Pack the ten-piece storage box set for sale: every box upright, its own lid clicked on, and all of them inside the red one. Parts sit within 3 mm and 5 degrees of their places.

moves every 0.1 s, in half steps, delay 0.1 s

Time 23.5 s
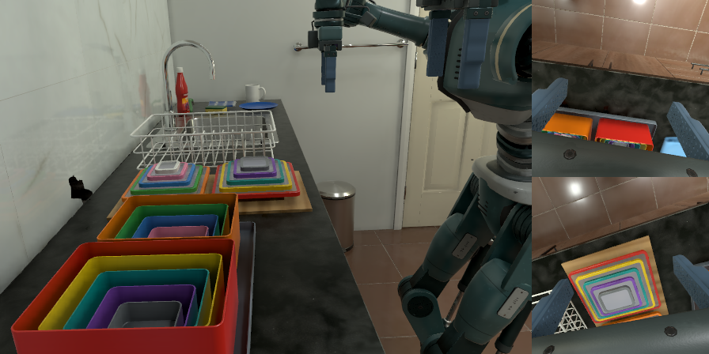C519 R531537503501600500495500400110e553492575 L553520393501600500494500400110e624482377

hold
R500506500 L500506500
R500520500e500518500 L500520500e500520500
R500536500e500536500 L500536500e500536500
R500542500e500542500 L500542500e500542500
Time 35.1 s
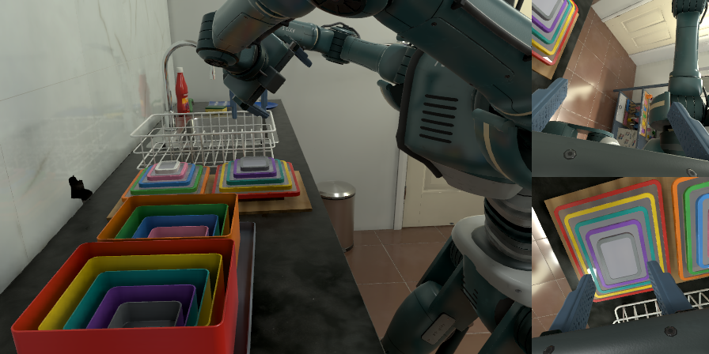C519 R485553511500600500400500498058e545515554 L505532458544550575570429505110e514487351

L469576458452526551500
L459560451455524545500
L453544449457522541500
L453532449459518537500
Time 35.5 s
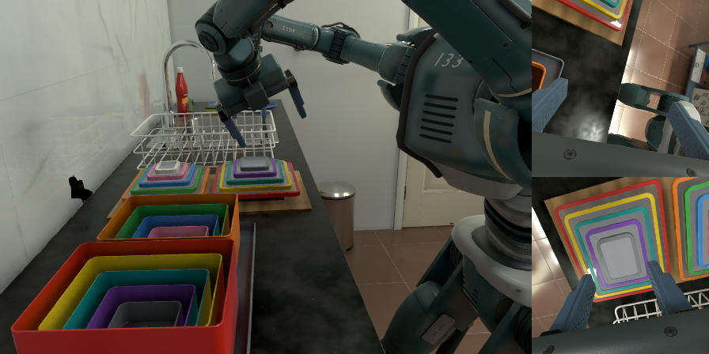C519 R485553511500600500400500498058e545515554 L497548449531585543592463507110e518477364

L453520451462516534500
L455510455466512528500
L459504459470510524500
L464500464475508520500
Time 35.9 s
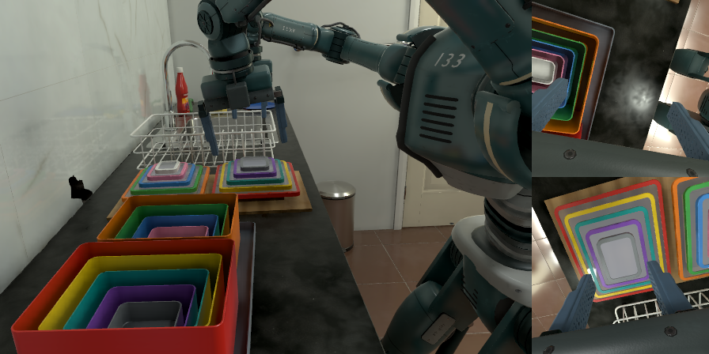C519 R485553511500600500400500498058e545515554 L487552438512598515599487503110e523471373

L474496472481506517500
L481496481485504511500
L487496487491502507500
L492498493496502504500
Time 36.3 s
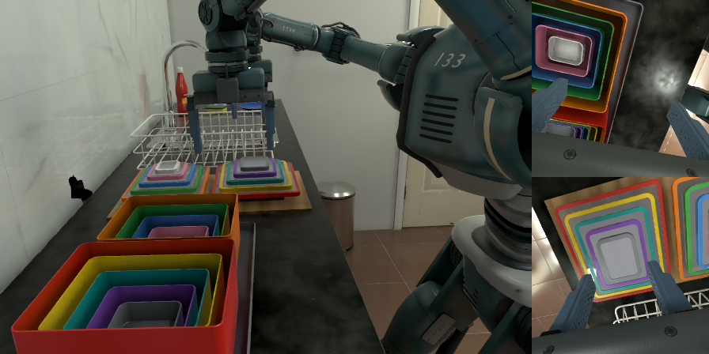C519 R485553511500600500400500498058e545515554 L481551432501600501600499500110e526469378

hold
hold
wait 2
L502524502500500500460e484512493
L502552502500498500460e471526488
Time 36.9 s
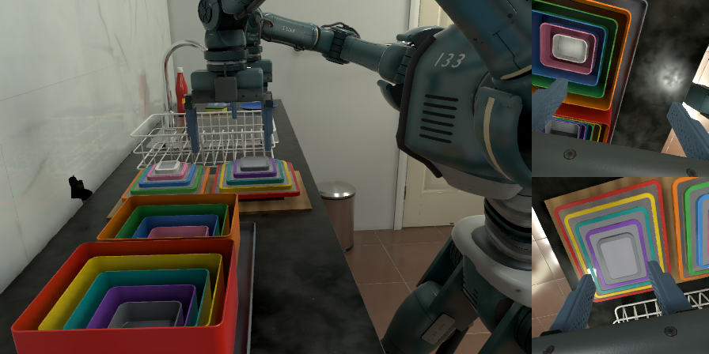C519 R485553511500600500400500498058e545515554 L481551432500600500600500499110e527469378

L500578500502498500460e459540487
L502592500502500500460e457548489
L502582500500500500460e460548493
L502558502500500500460
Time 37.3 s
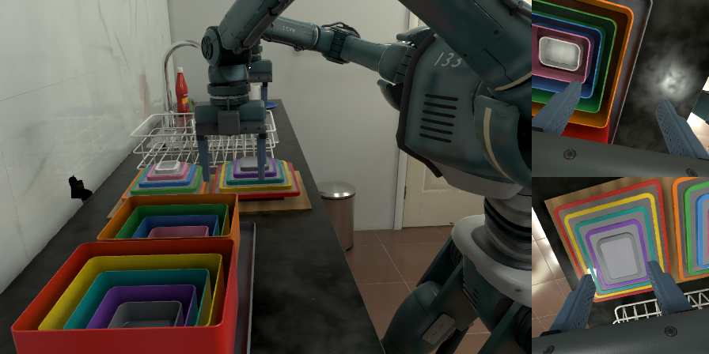C519 R485553511500600500400500498058e545515554 L482569432500600500600500500073e516480376

L502528500500500500460
L500508500500500500460
L500500500500500500462
hold
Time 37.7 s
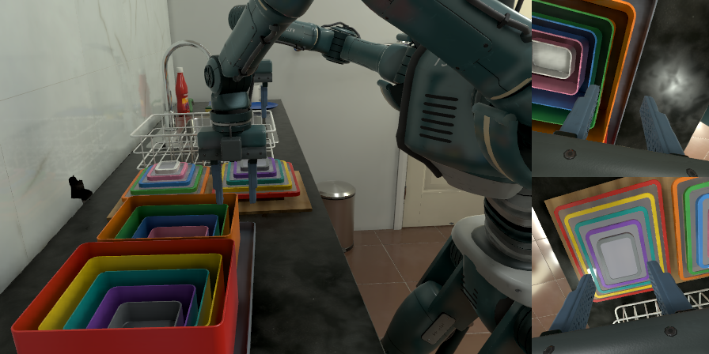C519 R485553511500600500400500498058e545515554 L482574432500600500600500500042e515482376

hold
hold
L500502500
L496518496
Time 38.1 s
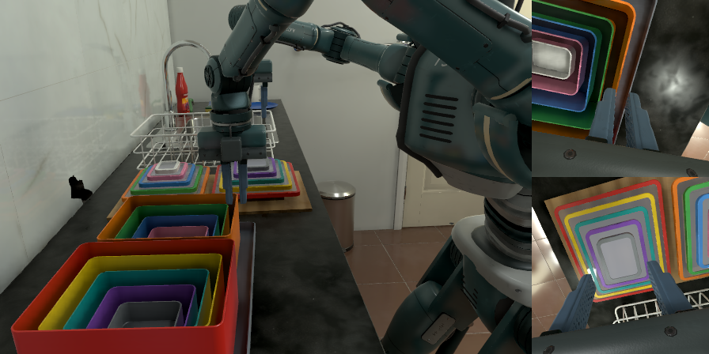C519 R485553511500600500400500498058e545515554 L482574432501600500600499500013e515482376

L494538494e484524497
L496552496498502500500e476536496
L498552498e476540494
L500540500500500502500e482532493
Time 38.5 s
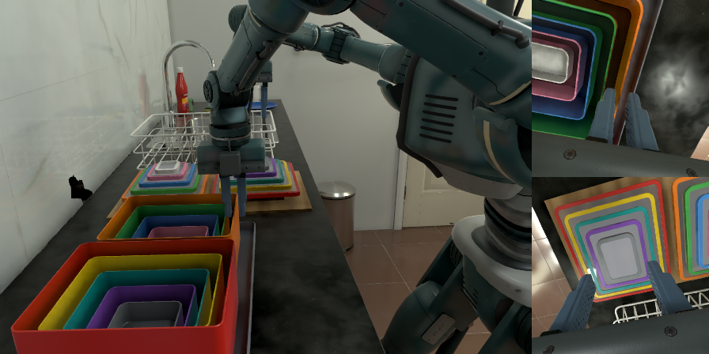C519 R485553511500600500400500498058e545515554 L481582431501600500600499499013e512486376

L500526500e488522493
L500512500
hold
hold
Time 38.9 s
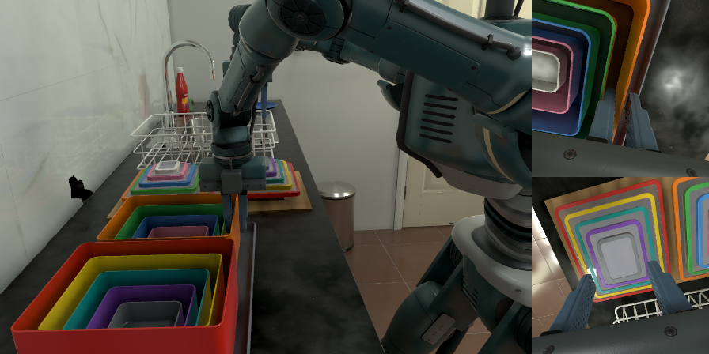C519 R485553511500600500400500498058e545515554 L481588431500600499600500499013e509492375

L500500500500500500487
hold
hold
hold
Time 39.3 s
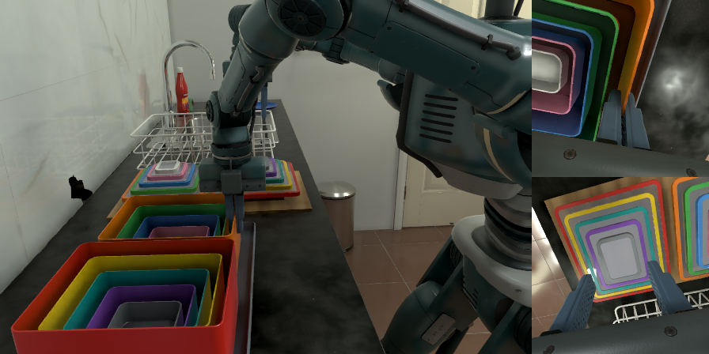C519 R485553511500600500400500498058e545515554 L481588431500600499600500499001e509492375

L500494500
L500472500
L500442500
L498414500
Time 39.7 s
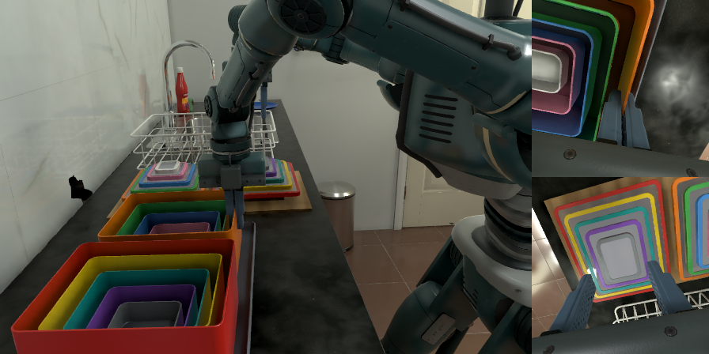C519 R485553511500600500400500498058e545515554 L481582431501600499600499499001e510489373

L500394500
L500394502500498502500
L504408504500492502500e528458494
L515434509500478504500e530458504
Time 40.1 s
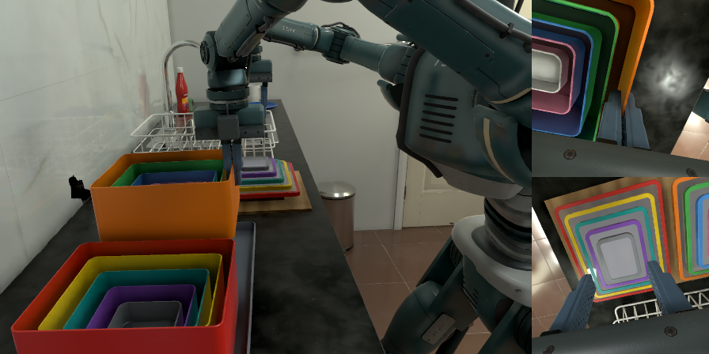C519 R485553511500600500400500498058e545515554 L481563431502600499600498501001e514483370

L529462514500460504500e529462512
L539482521500448502500e531466520
L543494523500442502500e532468526
L546498525500440504500e534466530
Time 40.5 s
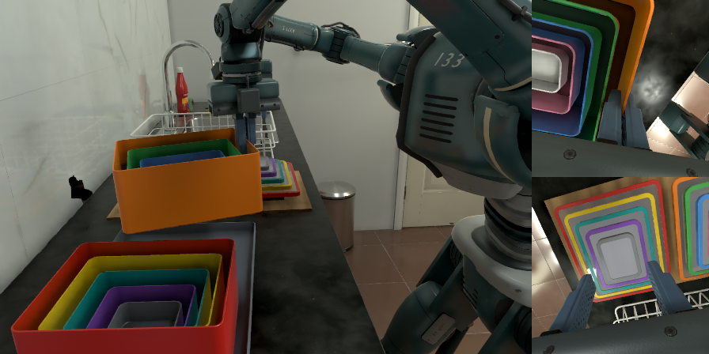C519 R485553511500600500400500498058e545515554 L488556435502600499594499533001e520475372

L544498525500438506500e536466532
L544498525500438504500e540470537
L545498523498438502500e541472539
L547498523498438502500
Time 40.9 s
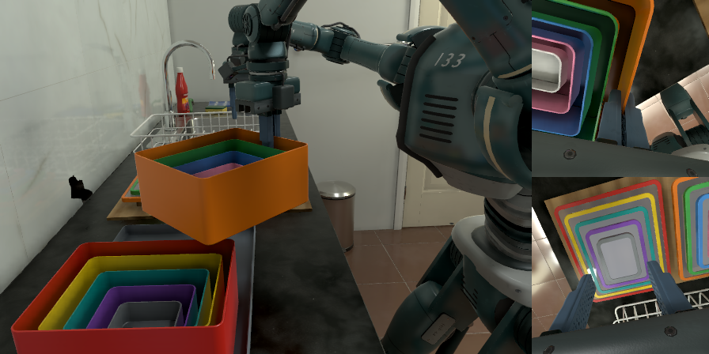C519 R485554511500600500400500498058e545515554 L498556440501600500568500573001e528468379

L547498523498438504500e528484526
L547500523498438504500e513494515
L543504523498440502500e511496517
L537516519498448500500e507500522
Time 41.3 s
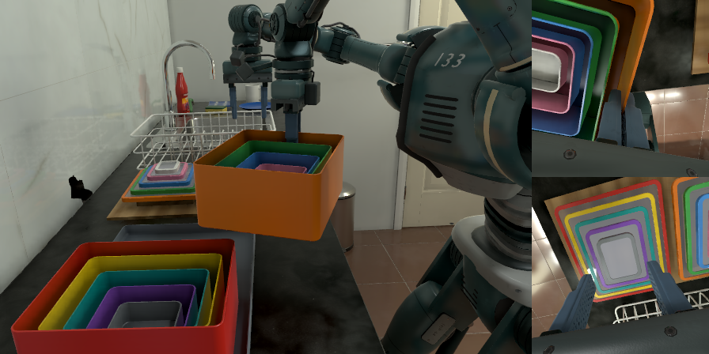C519 R485553511500600500400500498058e545515554 L509556446499600500526500597001e533465384

L529532514498462500500e496508524
L517554509498478502500e482522523
L506572502e466536524
L498580498e451548517
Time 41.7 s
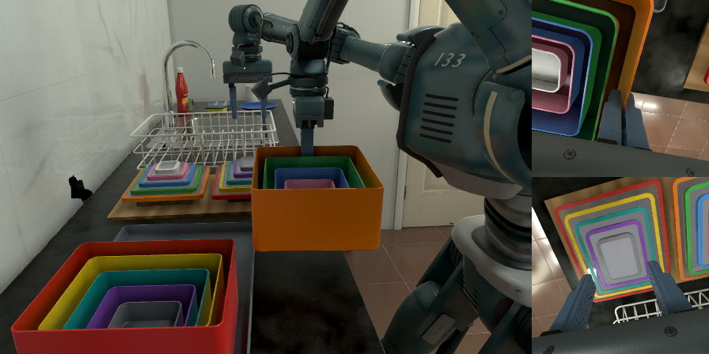C519 R485553511500600500400500498058e545515554 L514568448499600500502500600001e530469389

L498582498e445558512
L500576498496498500500e451560511
L500564498e459554509
L500544500e472540506
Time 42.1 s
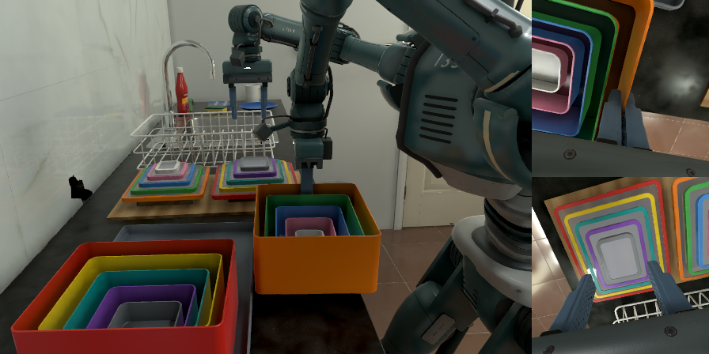C519 R485553511500600500400500498058e545515554 L514584448499600500501500600001e521479391

L500528498498500500500e484526505
L500510498e494510504
Le500502504
hold
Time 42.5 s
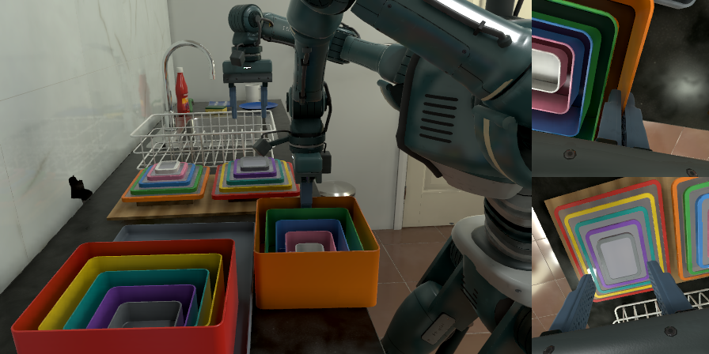C519 R485553511500600500400500498058e545515554 L514589448500600499501501600001e516485391

hold
L502502502500498500511
L502498504e494506498
L500476504e493502484
L498450500
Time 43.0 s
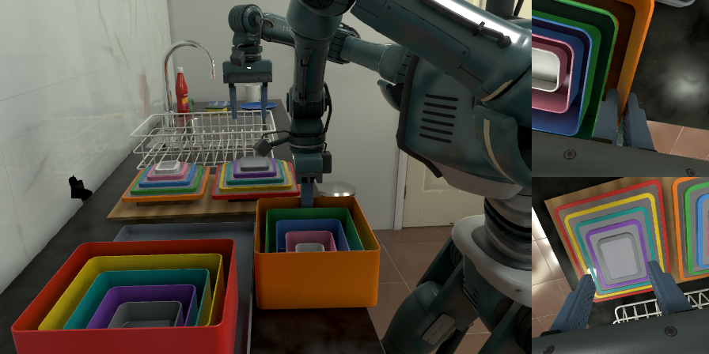C519 R485553511500600500400500498058e545515554 L514589449500600500501500600012e516486391

L498430496
L498422494500498500500
L493440482500488500500
L486462465500478500500
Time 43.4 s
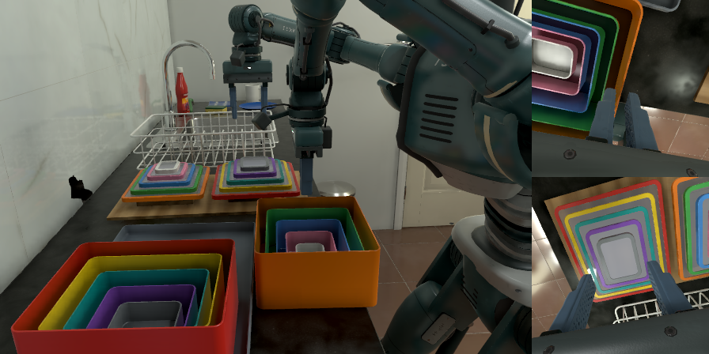C519 R485553511500600500400500498058e545515554 L514575448499600500500500600012e517480384

L476482442498464498500
L465494421498452498500
L460500409500444500500
L458502403500440500500
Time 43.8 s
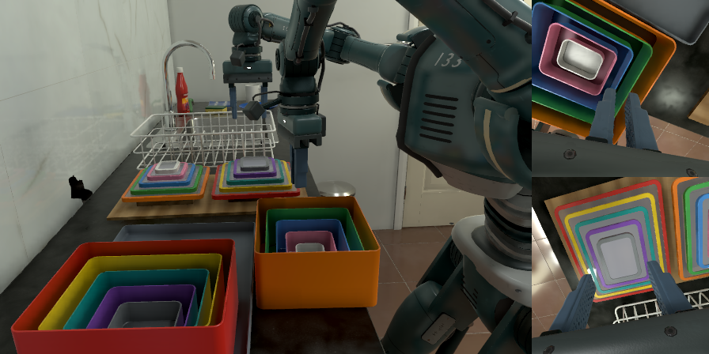C519 R485553511500600500400500498058e545515554 L508570436500600499474501597012e519476373

L459500401500438500500
L458500403500438502500
L459500401498440502500e519496431
L458500403498440500500e508518416
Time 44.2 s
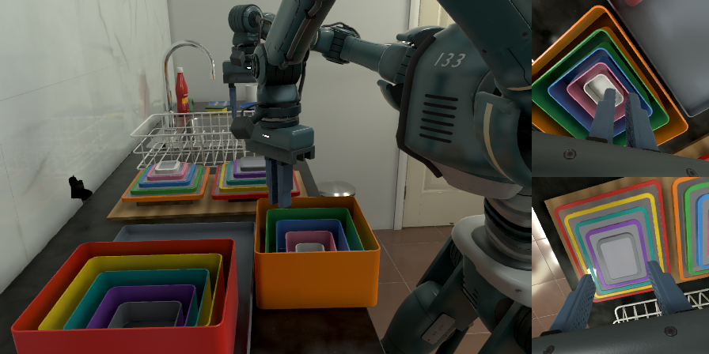C519 R485553511500600500400500498058e545515554 L499570414500600500433500574012e524472358

L458500403500440500500e504536404
L458502403500440500500e508544404
L460502403500440500500e512552409
L462502409498444500500e513554419
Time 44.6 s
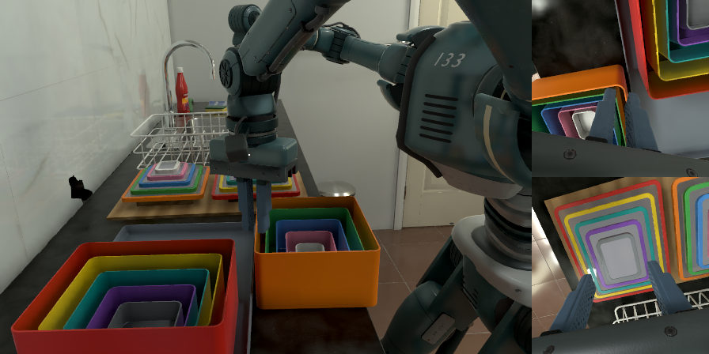C519 R485553511500600500400500498058e545515554 L490570393500600500407500536012e526479337

L471506428498456500500e510548439
L479512452498470500500e505536460
L490508477500486500500
hold
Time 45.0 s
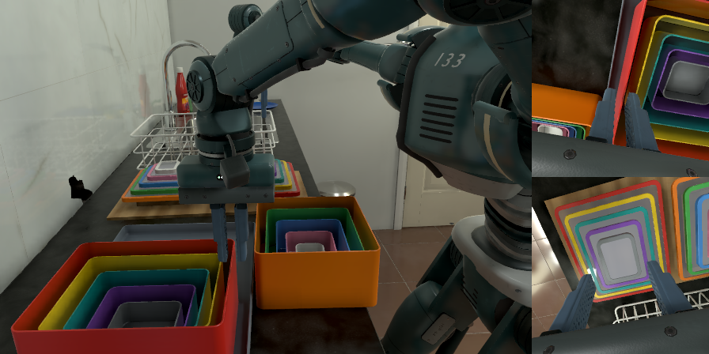C519 R485553511500600500400500498058e545515554 L484571377501600500400501502012e528489323

hold
hold
hold
L500520502498500500500e490518497
L500542504e482534495
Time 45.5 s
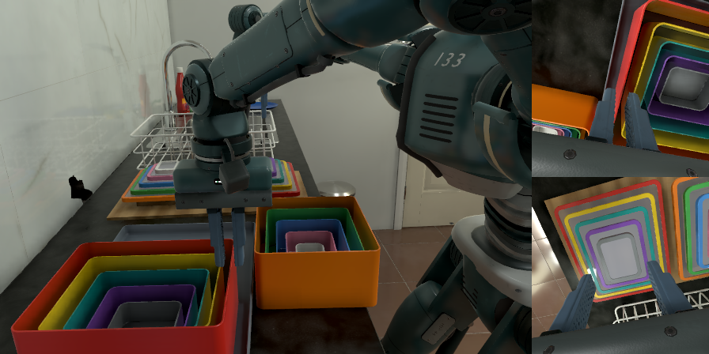C519 R485553511500600500400500498058e545515554 L483572376500600500400500501012e528490322

L500554502e480540495
L500554500e482544493
L500542502e488534493
L498526500
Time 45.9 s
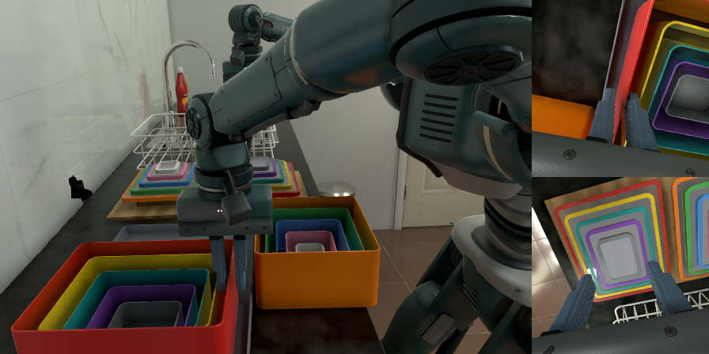C519 R485553511500600500400500498058e545515554 L483582377501600499400501501012e524498321

L498512500
hold
hold
L500500500500500500487
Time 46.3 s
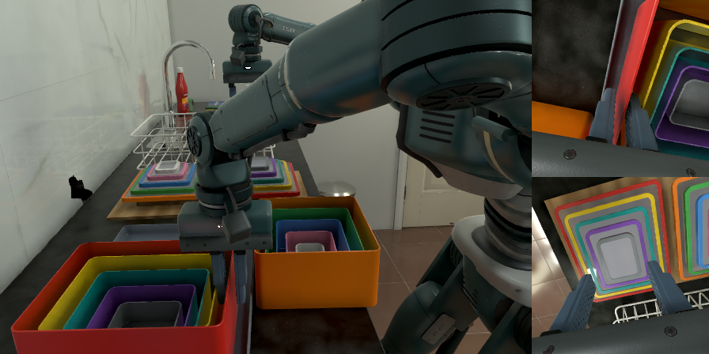C519 R485553511500600500400500498058e545515554 L483586377501600499400501501012e523501321

hold
hold
hold
L502496500
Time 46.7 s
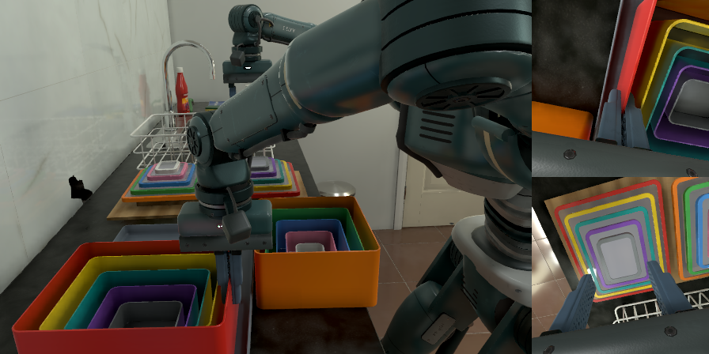C519 R485553511500600500400500498058e545515554 L483586377500600499400500501001e523501321

L502474500
L500446500
L496418502
L498398502
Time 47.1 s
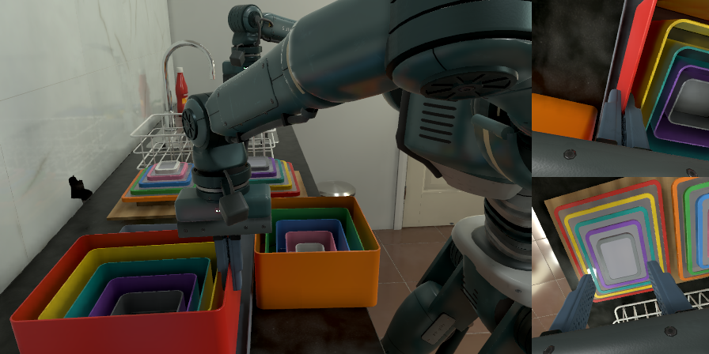C519 R485553511500600500400500498058e545515554 L483578377503600499400503501001e524499321

L498402504500504506500
L494418506500510506500
L485444515500526504500
L476466524500542504500
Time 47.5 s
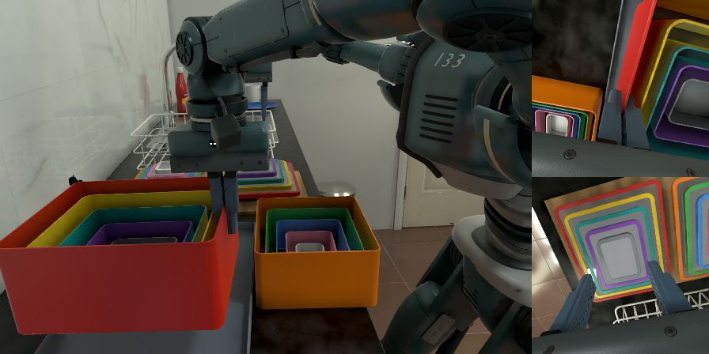C519 R485553511500600500400500498058e545515554 L482559378502600499400502507001e528492320

L472484530502554504500e478496527
L468494532502558504500e476500528
L468498532500558504500
L468498532500558504500
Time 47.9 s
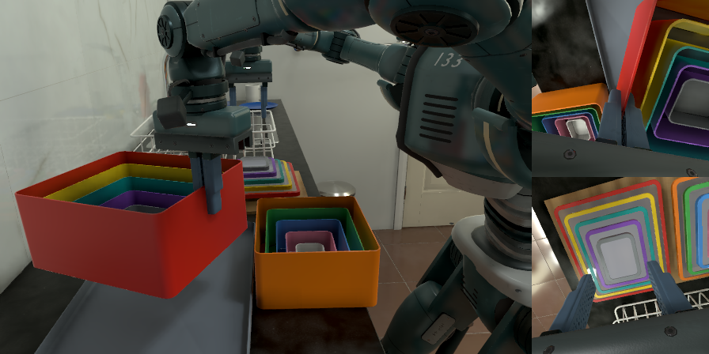C519 R485553511500600500400500498058e545515554 L476557384502600498412503547001e523492326

L468496534502560504500
L468496534504558504500
L468498532504558504500
L468498532502558504500
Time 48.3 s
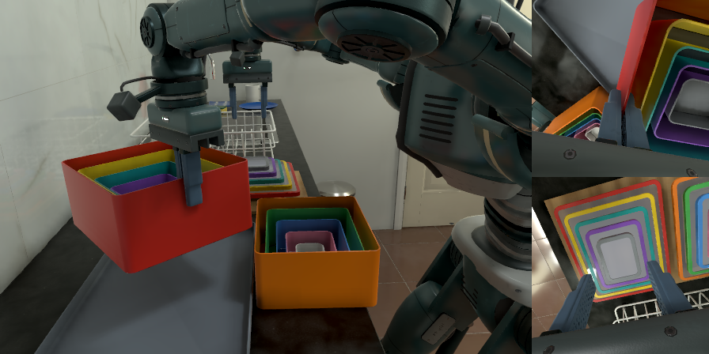C519 R485553511500600500400500498058e545515554 L469557392502600498442503581001e517495334

L468498534502560504500
L470500534504558502500
L472510530504552502500
L476522524504544502500
